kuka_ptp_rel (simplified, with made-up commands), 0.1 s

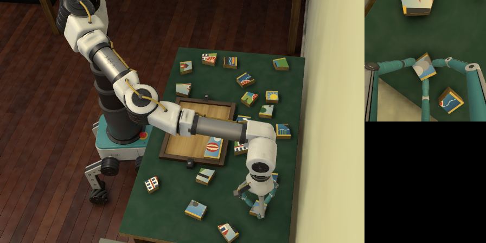R joints 64 55 -63 47 75 -83 -103, 580 -672 22, 0 -1 -100, -4 100 -1, 42, tips 0 -30 199, 20 11 198, -25 16 200. Torso joints 379. Base. Camera 479 -1351 1354, -9 61 -78, 99 1 -10

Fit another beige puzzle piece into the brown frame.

PTP_REL {A1 0.22, A2 0.51, A3 0.15, A4 0.93, A5 -0.01, A6 -0.58, A7 0.39}
GRIP(27.1)
